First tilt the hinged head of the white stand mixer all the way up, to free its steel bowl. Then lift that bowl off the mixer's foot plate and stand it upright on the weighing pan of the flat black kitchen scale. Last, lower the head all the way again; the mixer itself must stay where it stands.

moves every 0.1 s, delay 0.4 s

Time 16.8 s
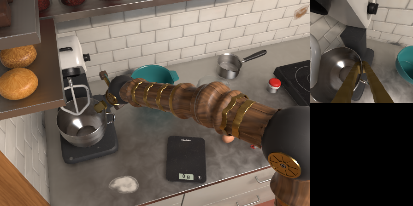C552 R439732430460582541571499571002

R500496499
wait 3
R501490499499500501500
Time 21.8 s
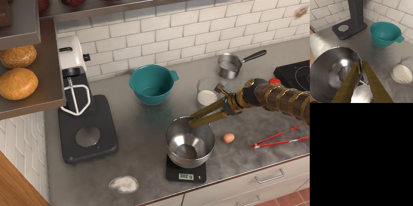C552 R539737416446582520526494596002

hold
hold
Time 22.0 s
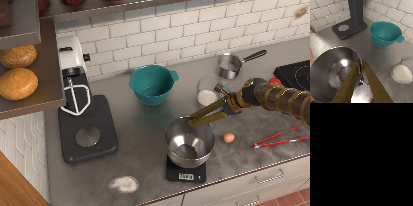C552 R539737416446582519526494596002

hold
hold
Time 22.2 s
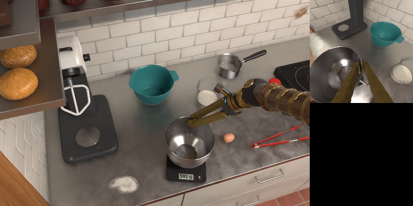C552 R539737416446582520526493596002

hold
hold
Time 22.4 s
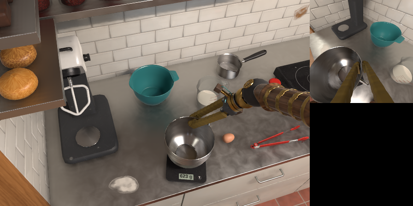C552 R539737416446582520526493596012

hold
hold
